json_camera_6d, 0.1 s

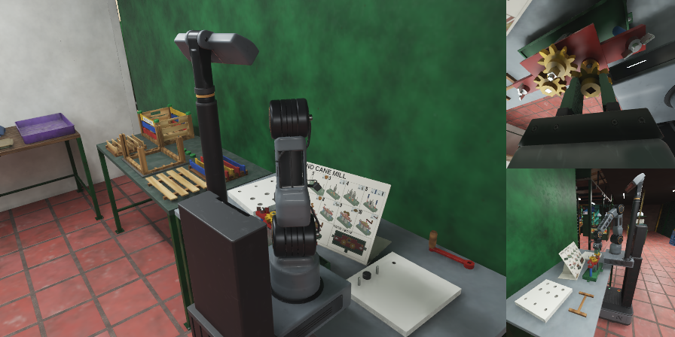R 125 160 1364, 7 92 39, 37 34 -86, 29. Base. Camera 918, -7 -91 -40
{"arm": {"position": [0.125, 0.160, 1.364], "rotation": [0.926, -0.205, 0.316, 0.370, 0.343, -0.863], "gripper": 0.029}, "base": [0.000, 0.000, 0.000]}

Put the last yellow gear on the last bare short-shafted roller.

{"arm": {"position": [0.128, 0.166, 1.368], "rotation": [0.923, -0.205, 0.325, 0.379, 0.348, -0.858], "gripper": 0.016}, "base": [0.000, 0.000, 0.000]}
